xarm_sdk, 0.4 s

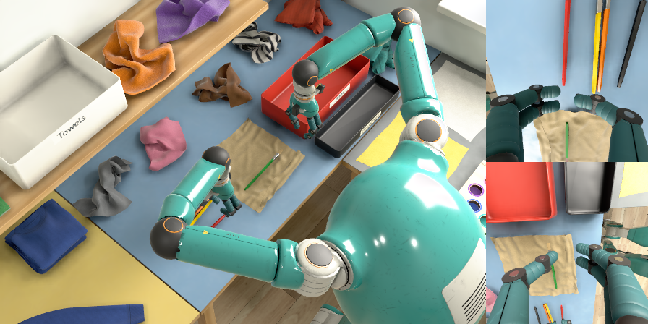R 428 -181 136, -2 0 -100, -100 0 2, 27, tips 0 -22 146, 12 21 147, -12 21 147. L 474 139 56, 1 0 -100, 100 -2 1, 17, tips 0 18 129, 12 -16 130, -12 -17 130. Base. Camera -223 768 1614, 39 -41 -82, -76 -65 -4
right.set_servo_cartesian([427.7, -180.6, 136.4, 179.1, 0.2, -90.3])
right.set_gripper_position(180)
right.move_thumb(0.0, -22.5, 145.8)
right.move_index(11.5, 21.3, 146.9)
right.move_middle(-11.5, 21.3, 146.8)
left.set_servo_cartesian([473.8, 138.9, 55.8, 179.4, 0.0, 89.1])
left.set_gripper_position(117)
left.move_thumb(0.0, 17.9, 129.3)
left.move_index(11.5, -16.5, 130.4)
left.move_middle(-11.5, -16.5, 130.3)
base.move(0.0, 0.0, 0.0)

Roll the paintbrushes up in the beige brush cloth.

right.set_servo_cartesian([427.6, -180.5, 136.4, 179.1, 0.2, -90.3])
right.set_gripper_position(181)
right.move_thumb(0.0, -22.6, 145.8)
right.move_index(11.5, 20.8, 146.8)
right.move_middle(-11.5, 21.5, 146.8)
left.set_servo_cartesian([473.3, 204.2, 44.8, 179.4, 0.0, 88.7])
left.set_gripper_position(115)
left.move_thumb(0.0, 17.3, 129.4)
left.move_index(11.5, -15.7, 130.2)
left.move_middle(-11.5, -15.8, 130.1)
